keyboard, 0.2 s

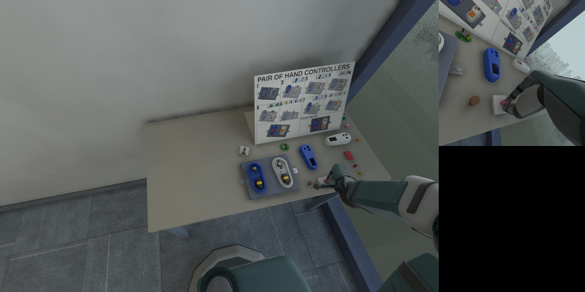R 436 735 261, 8 100 3, 46 -6 88, 0, tips 16 37 124, 16 55 125, 7 43 69. Base. Head 77 60. Camera 764, 0 87 50, 100 0 0

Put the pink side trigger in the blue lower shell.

> a1 r16
